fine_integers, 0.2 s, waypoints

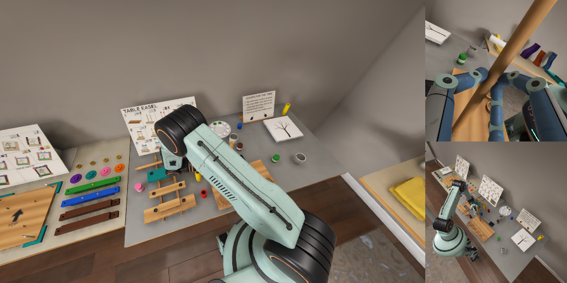R 328 24 975, -22 -97 1, -97 22 2, 12, tips 0 -21 147, 7 6 144, -9 6 143. Base. Head -17 53. Camera 40 188 1562, 58 -18 -79, -30 -96 0
32843,2440,97454,10471,-12846,10299,1175,0,-2139,14698,721,626,14372,-887,598,14324,0,0,0,-2998,9183

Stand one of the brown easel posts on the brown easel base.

32843,2445,97117,10513,-12905,10281,0,0,-345,13811,919,-461,14172,-1063,-379,14123,-7,-5,0,-2985,9183
